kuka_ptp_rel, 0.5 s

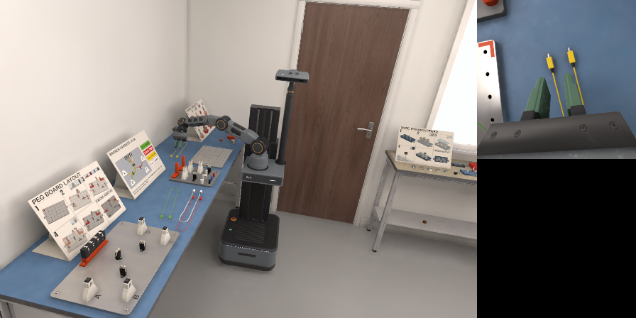R joints 102 62 45 40 84 -108, 50 -616 72, 65 -2 -76, -5 -100 -1, 24. Torso joints 447. Base. Camera 2185 116 987, -91 -11 -41, -15 99 7

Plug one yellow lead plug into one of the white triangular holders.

PTP_REL {A1 -2.45, A2 -1.54, A3 5.27, A4 0.57, A5 -3.27, A6 -1.93}
